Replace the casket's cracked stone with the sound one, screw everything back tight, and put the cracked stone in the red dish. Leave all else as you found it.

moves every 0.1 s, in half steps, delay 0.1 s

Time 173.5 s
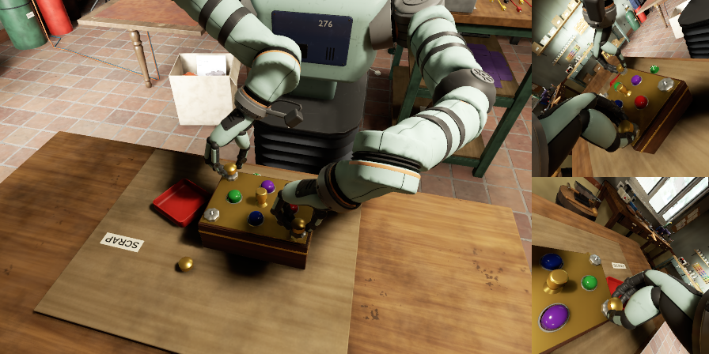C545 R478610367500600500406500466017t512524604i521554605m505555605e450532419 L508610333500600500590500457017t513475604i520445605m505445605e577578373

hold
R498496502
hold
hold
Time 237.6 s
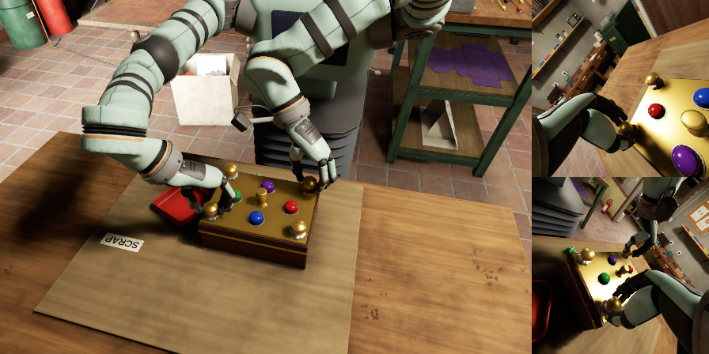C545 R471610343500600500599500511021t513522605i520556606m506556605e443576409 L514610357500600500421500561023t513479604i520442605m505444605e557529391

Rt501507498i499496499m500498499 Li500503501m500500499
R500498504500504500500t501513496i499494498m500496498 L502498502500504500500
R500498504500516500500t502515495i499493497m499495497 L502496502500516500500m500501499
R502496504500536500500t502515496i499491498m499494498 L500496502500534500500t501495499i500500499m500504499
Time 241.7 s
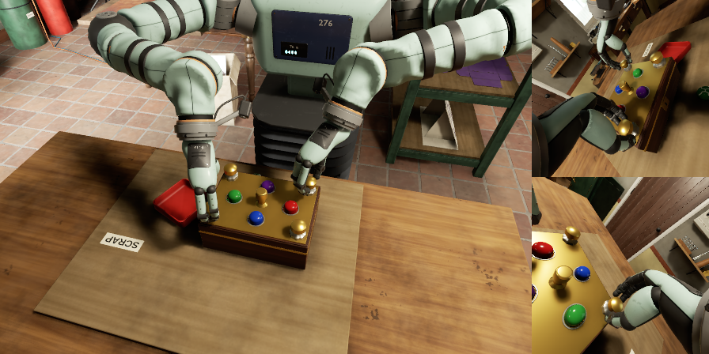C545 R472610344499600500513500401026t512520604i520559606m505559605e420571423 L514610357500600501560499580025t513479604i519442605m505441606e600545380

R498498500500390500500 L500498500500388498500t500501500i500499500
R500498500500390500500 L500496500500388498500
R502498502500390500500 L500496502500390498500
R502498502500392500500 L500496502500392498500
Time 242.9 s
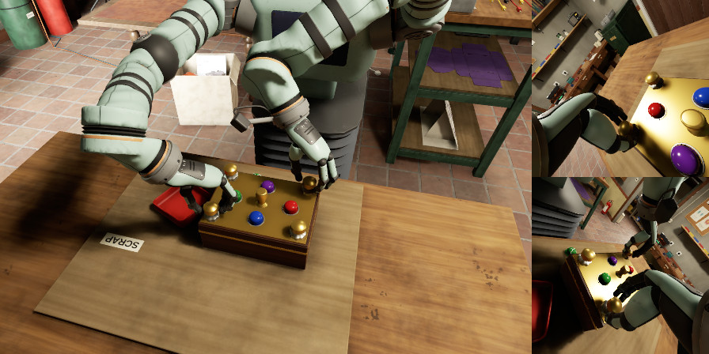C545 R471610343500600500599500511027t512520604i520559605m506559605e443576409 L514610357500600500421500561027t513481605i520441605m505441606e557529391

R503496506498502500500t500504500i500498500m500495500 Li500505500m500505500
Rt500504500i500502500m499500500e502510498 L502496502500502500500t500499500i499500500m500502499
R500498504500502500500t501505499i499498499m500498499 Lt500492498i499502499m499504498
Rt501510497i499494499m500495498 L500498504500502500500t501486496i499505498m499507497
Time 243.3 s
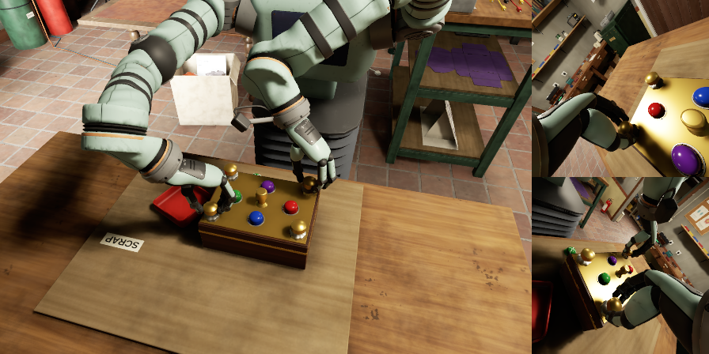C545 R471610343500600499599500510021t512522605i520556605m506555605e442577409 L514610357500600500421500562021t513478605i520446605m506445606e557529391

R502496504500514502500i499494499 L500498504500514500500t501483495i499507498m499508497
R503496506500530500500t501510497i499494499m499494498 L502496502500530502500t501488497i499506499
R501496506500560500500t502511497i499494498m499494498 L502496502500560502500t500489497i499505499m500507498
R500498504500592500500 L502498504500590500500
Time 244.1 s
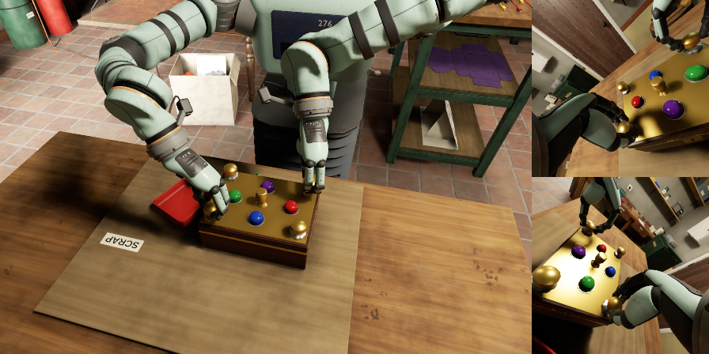C545 R471610343498600500572501431018t512525604i520556605m505555605e421580421 L514610357501600500496500600018t514476604i520446605m505445606e581534383

R502498504500610498500e505468493 L504498502500610502500t499484495
R502496504500610498500 L504498502500608500500
R502496504498608500500 L504498502502606500500
R502496504498604502500 L502498500502602502500e537566490
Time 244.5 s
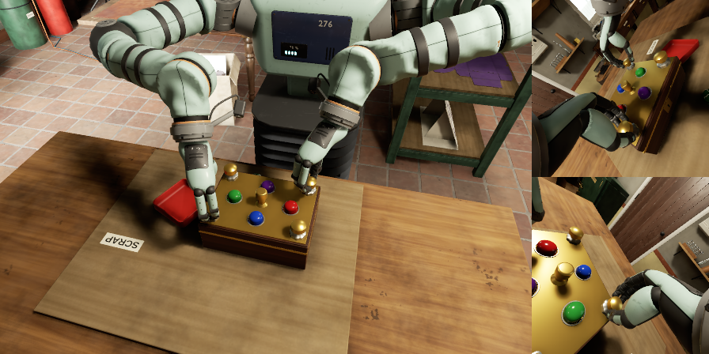C545 R471610343500600501498501400018t512525604i520556605m505555605e421573422 L514610357501600500571499570017t514476604i520446605m505446605e602546381

R502496502500604502500 L502498500500602502500
R502498502500608502500e590450455 L502498500502606502500
R500498502500610502500 L500498500502610502500
R500496502500610502500 L500498500502610502500t498485495
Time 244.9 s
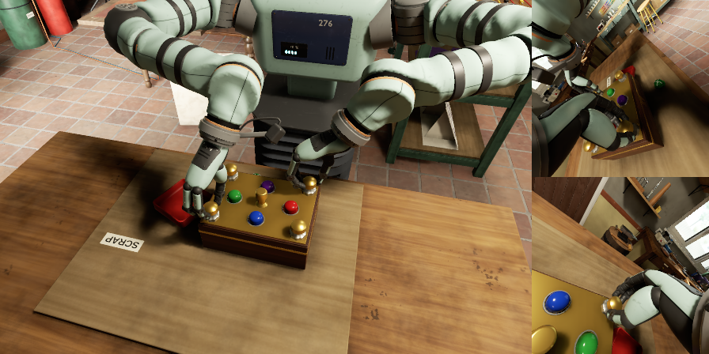C545 R471610344501600500427501431018t513525604i520556605m505555605e435562413 L514610357501600499600499499017t514476604i520446605m505446605e606559378

R500494502498582502500 L500498502502582502500
R500494502498538502500 L498498502502538502500
hold
hold
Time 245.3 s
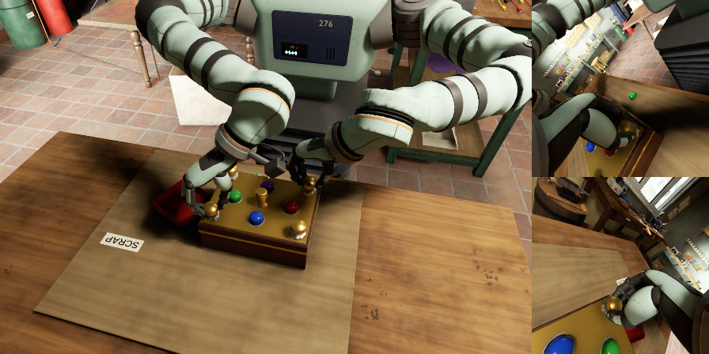C545 R471610343500600500402500482017t512525604i520555605m505554605e451557408 L514610357499600500583500445017t514475604i520446605m505445605e598568375

R500496502t501509497i499494498m500495498
Lt497488496m500508497
Rt501510497 Lt497486496m500509497
R498496500t501510498i499494499 Lt497486495
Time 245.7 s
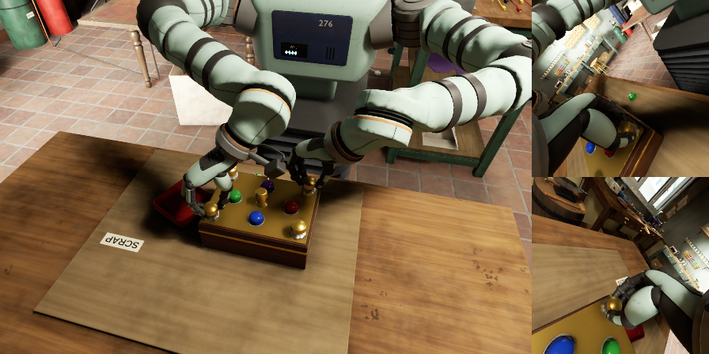C545 R471610343500600500402500482018t512524604i520555605m505555605e451557408 L514610357499600500583501445017t513476604i520446605m505445605e597568374

hold
Lt498485495
Rt502512497i499494498m500494498
Rt502513496 Lt499486496m500508497
R500496502500498500500t501506498i499497499m500497499 L498498502500498498500t499493498i500503499m500504499
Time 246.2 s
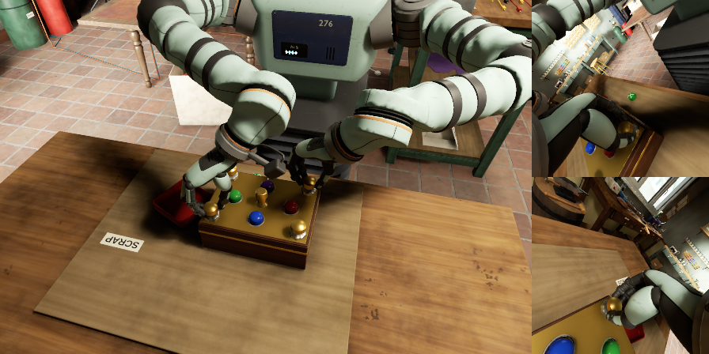C545 R471610343500600500402500482018t512524604i520555605m505554605e451557408 L514610357499600500583501445017t512476604i520446605m505445605e597568374

R500496502500494500500t500499500i500501500m500501500 L498498500500494498500t500501500i500499500m500500501
R498496502500486500500i500501500m500501500 L500498500500486500500m500499500
R498496502500474500500t500498500i500502500m500502500 L500498502500474500500t500501500i500498500m500498500
R500498502500448500500t500498500i500502500m500502500 L500498502500448500500t500502500i500498500m500498499
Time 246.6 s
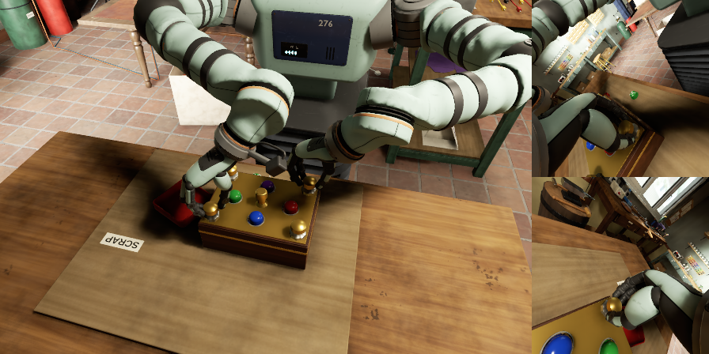C545 R471610343500600500403500474021t512522604i520556605m505556605e450557409 L514610357500600500587500452021t512477604i520444605m505444606e598567375

R500498504500416500500t500497500i500503500m500503500 L500498502500416500500t500503500i500497500m500497500
R499496506500398500500 L498496504500398500500i499498500e540442522
R496496504500396500500i500502500 L498494504500396500500m500498500
R496498504500396498500t501499500m500501500 L498496504500396500500
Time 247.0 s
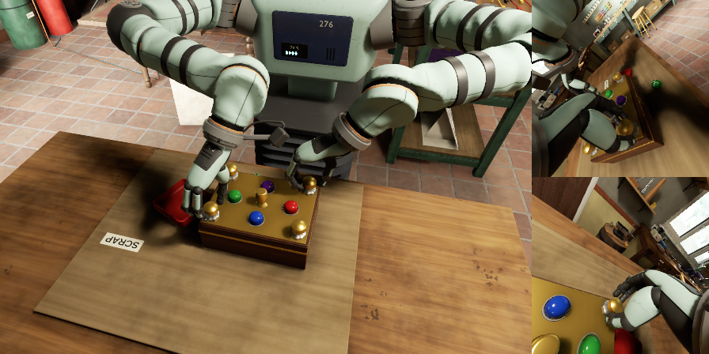C545 R472610343499600500438500422027t511519604i520559605m505558605e434562413 L515610357501600500599499513026t512480604i520441605m505441606e606559378

R498498502500394498500t501500500 L498496502500396500500
R498498500500394500500 L498496502498394500500
R498500500500392500500 L498496500498390500500
R498498502502392498500 L498496500498390500500
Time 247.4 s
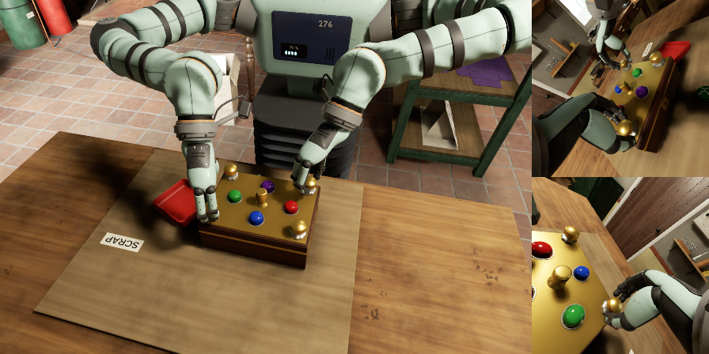C545 R471610343499600500513500401028t512519604i520560605m505559605e421573422 L514610357500600501560499580027t512480604i520441605m505440606e602546381

R498498502502392498500 L498496502500390500500
R500498500500390498500 L500496500500388498500
R500498500500390498500 L500496500500388498500
R502498502500392500500 L500496502498392498500
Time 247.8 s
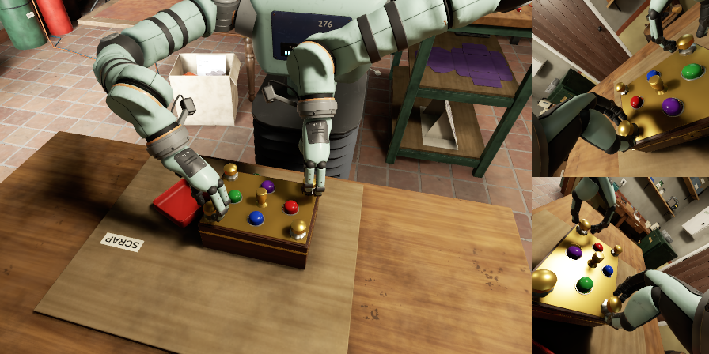C545 R470610343500600501587500451028t512519604i520560605m505559605e425581419 L514610357499600501471499596027t512480604i520441605m505440606e575533384

R504496502500394500500 L500496502500396496500
R504496502500410500500 L500496504500410498500
R506496503498450502500 L500496504500450500500e446498519
hold
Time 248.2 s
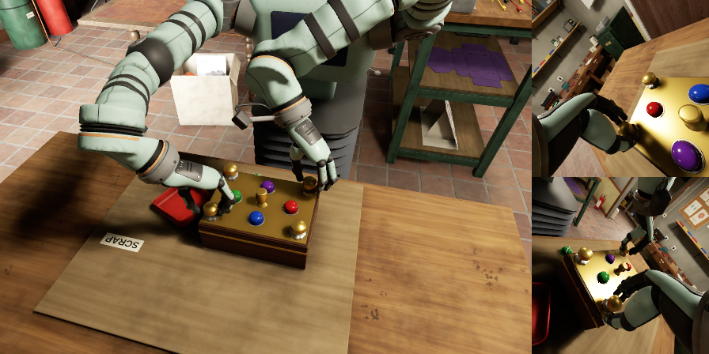C545 R471610343501600500600499508028t512519604i520560605m505559605e440578410 L514610356500600500422500563027t512480604i520441605m505440606e559530390

hold
R501496506500500502500 L500498504
L500498502500500500500
hold
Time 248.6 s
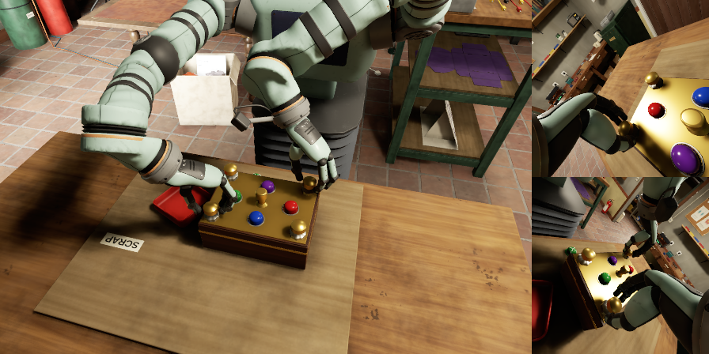C545 R471610343500600500599500511028t512519604i520560605m505559605e443576409 L514610357500600500421500561027t512480604i520441605m505440606e557529391

hold
hold
R503496506 L502496504
R503498508 L502496504
R503498506
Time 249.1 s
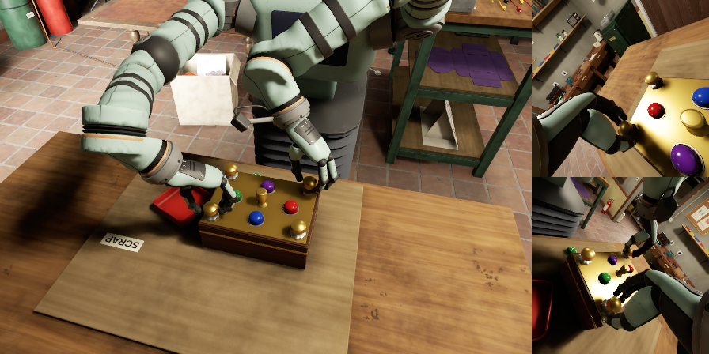C545 R471610343500600500599500511028t512519604i520560605m505559605e443576409 L514610357500600500421500561027t512480604i520441605m505440606e557529391

hold
hold
Rt500501500i500499500m500499500 Lt501499500i500501500m500502500
Rt500505500i500495500m500495500 Lt501495500i500505500m500506500
R500496504500502500500 L502496502500502500500
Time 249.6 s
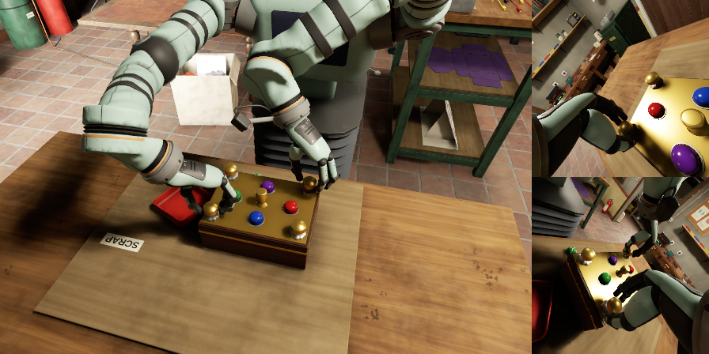C545 R471610343500600500599500511027t512519604i520560605m505559605e443577409 L514610357500600500421500561027t512480604i520441605m505441606e557529391

Rt500505500i500495500m500495500 Lt500496500i500505500m500505500
R503496506500502500500t501500500i500499500m500499500 Lt500499500i500501500m500502499
R503498506500504500500t501506498i499497499m500497498 L500498502500504500500t500492498i500503499m500504498
R500498504500516500500t502513496i499495498m500494497 L500498504500518500500t501486496i499506498m500507497
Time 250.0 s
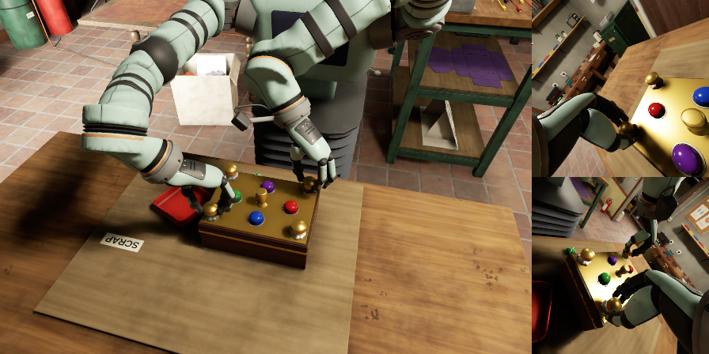C545 R471610343500600500600500510021t512522605i520556606m505555606e442577409 L514610357500600500422500562020t513478605i520445606m505445606e557529391

R500496504500534500500t502517495i499494498m500493497 L500496504500536500500t501484495i499507498m500508497
R500496504498568500500t502515496 L502498502500566500500t501484495i499508497m500509496
R500496504498596500500t501510498i499496499m500495499 L502498502500594500500
R503496506498606498500t501511497i499495499m500494498 L502498504500606500500i499508498m500509497
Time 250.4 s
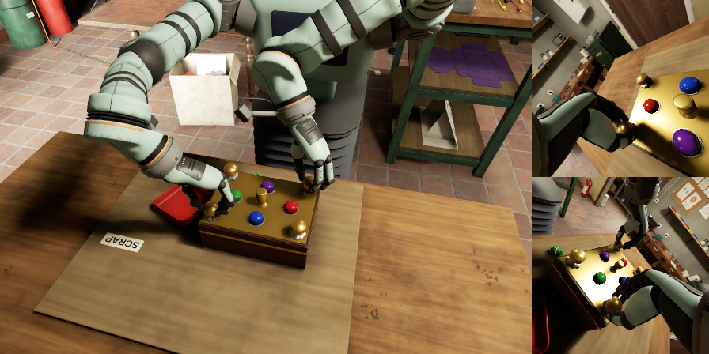C545 R471610343499600500598501481018t512524604i520555605m506555605e432580414 L514610357500600500443500582017t513476604i520446605m505445605e564529389

R502498504500610498500t502512496i499493498m499493497 L504498504500608502500i499507498
R502498504500610498500t503514496m499492497 L504498502500610502500
R502498504498610500500 L502498502500610500500
R502498504498610500500 L502498502500610500500
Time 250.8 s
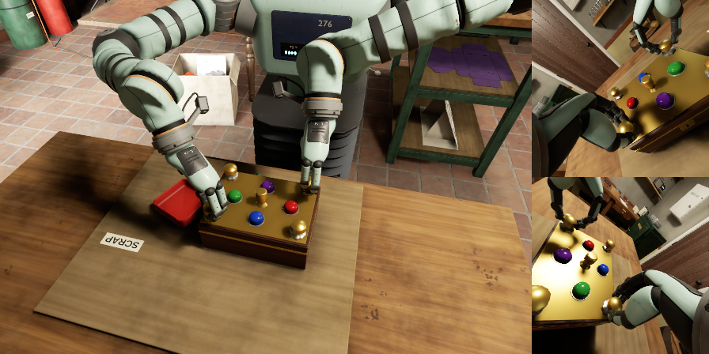C545 R471610343500600501553501415017t511525604i520555605m505555605e419577423 L514610357500600500521500598017t514476604i520446605m505446605e589537382

R502496504500610500500 L504498504502610502500
R502496502500608500500 L504498502502608502500
R502498502498606500500 L502498502502604502500e533568489
R500498504498608502500 L502498502500606502500
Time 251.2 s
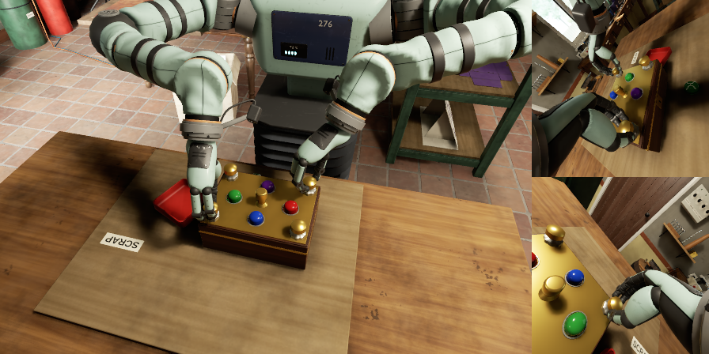C545 R471610343501600501474501403017t512525604i520555605m505555605e424567419 L514610357501600500586499551017t514475604i520446605m505445606e605549381

R500498502500610502500 L502498502502608502500
R500498502502610502500 L500498502502610502500
R500496502502606502500 L500498502502606502500t499486496i499509498
R500496502500570502500 L498498504502570502500
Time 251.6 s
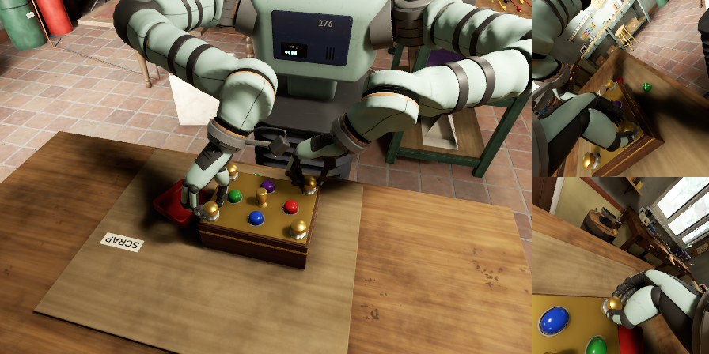C545 R471610343501600500412501453017t513525604i521555605m505554605e442558411 L514610357500600499596499473017t514475604i520445605m505445606e603564376

R500496504498526502500 L498498504502526500500
hold
Rt501511497m501494498
Rt501510497i499495499m500495498 Lt500488496i499506498m500507497
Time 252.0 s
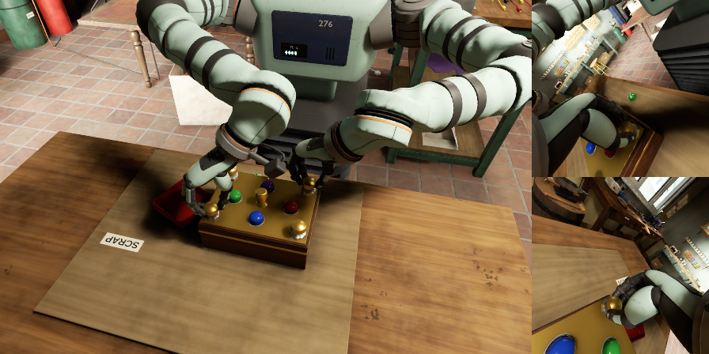C545 R472610343500600499402500482017t513525604i521555605m505554605e451556408 L514610357499600500583501444017t513476604i520446605m505445606e597568374

R500496504500496500500t500504499i499498499m500498499 L500498502500496500500t500495499i500502499m500503499
R500496504500492500500t500499500i500501500m499500500 L500498502500492500500t500501500i500499500m500499500
R500496504500482500500i500501500m500501500 L500498504500482500500t500501500i500499500m500499500
R500496504502470500500t500498500i500501500m500502500 L500498504500470498500t500502500i500498500m500498500
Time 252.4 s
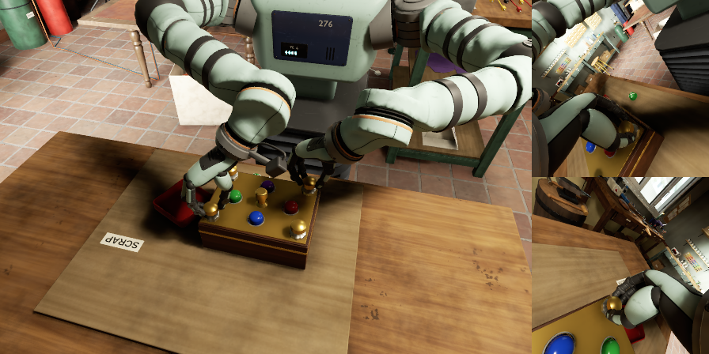C545 R472610343500600499402500479019t513524604i520556605m505555605e450556409 L514610357500600500585501447019t513476604i521446605m505445606e598567375

R500498502502440500500t500498500i500502500m500503500 L500498502500440498500t500502500i500498500m500498500
R498498502500408500500t500497500i500502500 L500498502500408500500t500504500i500496500m500496500
R498496504500396500500t500498500 L500496502498394500500t500503500i499496500
R498496504500394498500t500498500i500500499 L498494504498394500500t500502500
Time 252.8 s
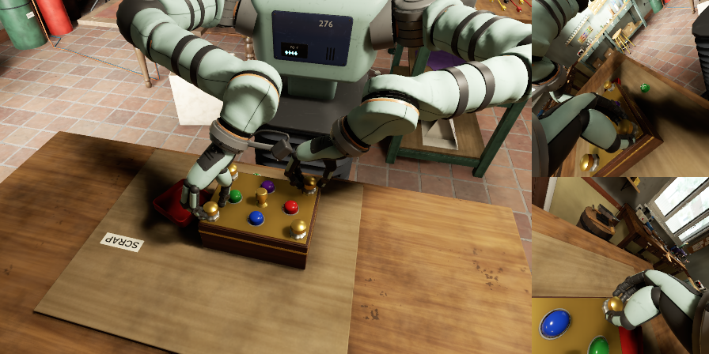C545 R472610343500600501421500439024t513522604i521559605m504558605e438560412 L515611357501600500599499489024t513479604i521442606m505441606e605562377

R498498502500394498500i500499500 L496494504500396502500
R496498502500396498500 L496496502500396502500e467440507
R498498502500394498500 L498498500500394500500m500501499
R498498500500392498500 L500496500500390500500i500501500
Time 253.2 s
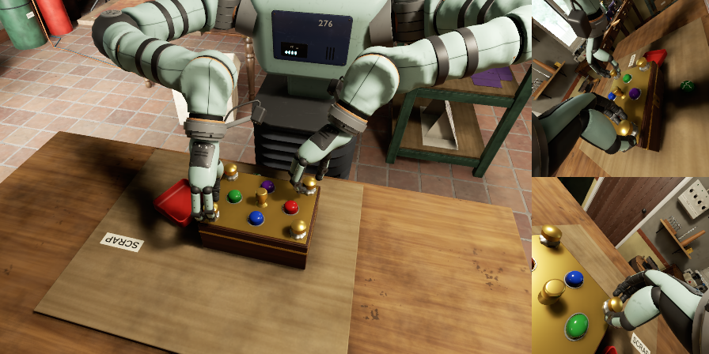C545 R472610344499600501488501401026t513520604i521559605m504559605e422570420 L514610357500600501578499563029t513481604i520440606m505439606e604548381

R498498500500390498500 L498494500498388498500
R500498502500390498500 L498496500498390498500
R500498502500390498500i500501500m501500500 L500496502498390498500
R500498500500390500500t500499500m501501500 L500496502500388498500
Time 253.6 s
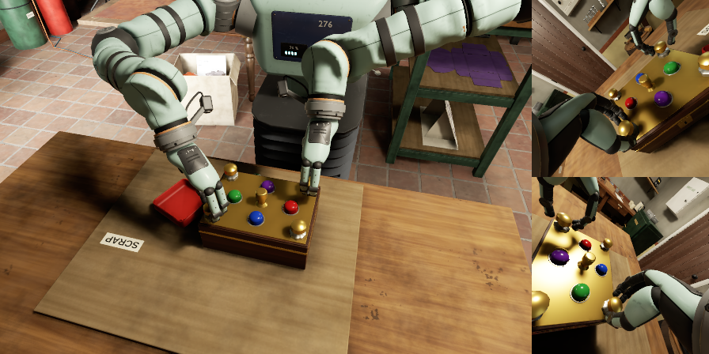C545 R471610344499600501565501424025t513520604i521558605m504559605e420579422 L514610357499600501507499600028t513481604i520441605m505440605e586537382

R502498500500392500500i499501500 L500496502500390498500
R504496502500394500500 L500496502500394498500
R506496503498422500500 L500496504500422498500
R506496503498464502500 L500496504500464498500
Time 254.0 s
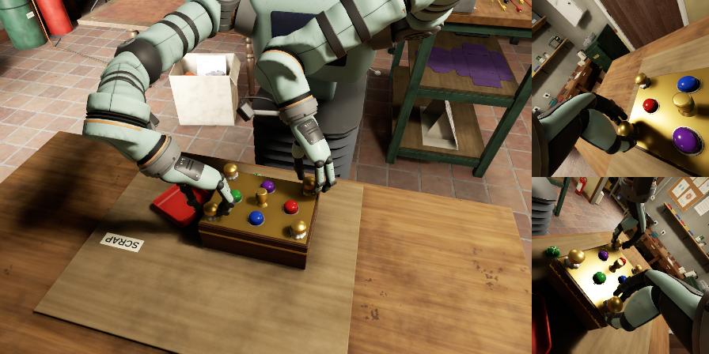C545 R471610343501600500600499503027t513519604i520559605m505560605e440577410 L514610357500600500426500568028t513481604i520441605m505440605e559529390

hold
hold
hold
hold
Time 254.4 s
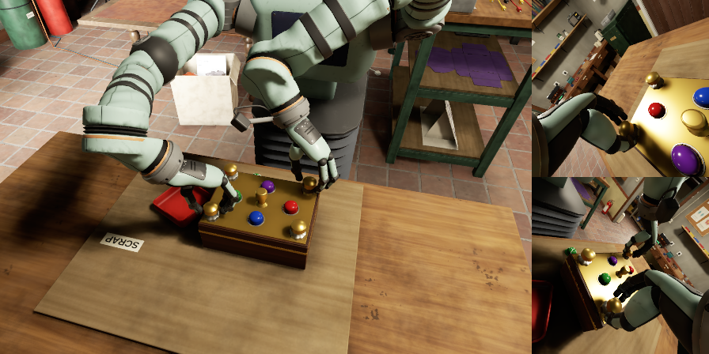C545 R471610343500600500599500511027t513519604i520559605m505560605e442577409 L514610357500600500421500561028t513481604i520441605m505440605e557529391

hold
R500498504
L502498502
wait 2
Rt500503500i500498500m500497500 Lt500497500i500504500m500503500
R502496504500502500500t500504500i500496500m500495500 L500498502500502500500t500495500i500506500m500505500
Rt500504500m500495500
